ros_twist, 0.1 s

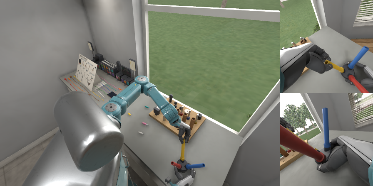R 458 155 17, -3 93 -37, 100 3 0, 60, tips 15 9 124, 24 85 125, 7 83 125. L 458 244 148, 1 -47 -88, -78 -56 29, 10, tips 17 -34 124, 24 -59 125, 6 -59 125. Base. Camera 286 -167 863, -11 75 -65, 99 9 -6

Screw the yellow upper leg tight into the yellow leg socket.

right_twist: {linear: {x: 0.000, y: 0.000, z: 0.000}, angular: {x: 0.00, y: 0.00, z: 0.00}}
right_gripper: {position: 0.046}
right_thumb: {thumb_x: 0.000, thumb_y: 0.000, thumb_z: 0.000}
right_index: {index_x: 0.000, index_y: 0.000, index_z: 0.000}
right_middle: {middle_x: 0.000, middle_y: 0.000, middle_z: 0.000}
left_twist: {linear: {x: 0.000, y: 0.000, z: 0.000}, angular: {x: -0.04, y: -0.94, z: -1.65}}
left_gripper: {position: 0.000}
left_thumb: {thumb_x: -0.001, thumb_y: 0.015, thumb_z: 0.002}
left_index: {index_x: 0.000, index_y: 0.000, index_z: 0.000}
left_middle: {middle_x: -0.008, middle_y: -0.010, middle_z: 0.001}
cmd_vel: {linear: {x: 0.000, y: 0.000}, angular: {z: 0.00}}
